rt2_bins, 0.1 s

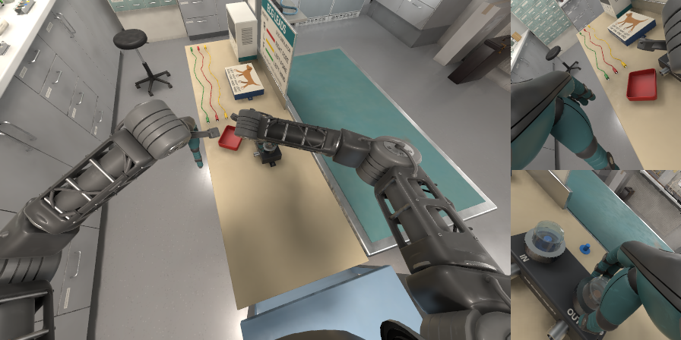R 595 -188 64, 1 1 -100, 33 -94 0, 55, tips 16 12 124, 24 82 125, 6 82 125, -10 40 66. L 548 63 213, 0 0 -100, -100 0 0, 96, tips 15 12 123, 21 -106 124, 4 -106 125, -13 -107 122. Camera 222 -18 624, 44 -13 -89, -29 -96 0

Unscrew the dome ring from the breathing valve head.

0 128 128 128 128 127 133 151 129 136 127 127 122 128 127 123 127 128 128 128 128 128 128 128 128 128 0 128 128 128 128 128 128 128 128 128 128 128 128
